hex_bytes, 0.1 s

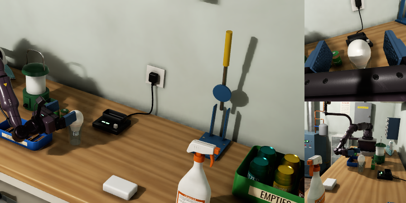R -245 908 1598, 70 -15 70, 70 -2 -71, 94. Camera 1062, 4 47 88, 100 -8 0

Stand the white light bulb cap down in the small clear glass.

8837FE78F800800800000
